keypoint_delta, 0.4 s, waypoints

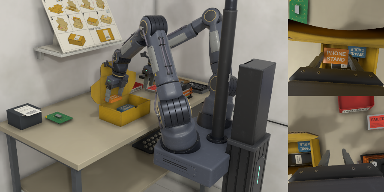R 36 631 1861, -21 96 16, 63 0 78, 40. L -137 631 1665, -21 97 16, 63 1 78, 79. Base. Camera 1604, 1 35 94, 100 -2 0

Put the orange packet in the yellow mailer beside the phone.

R500500500500500500500500500 L503512506498499496504500504 B500500500
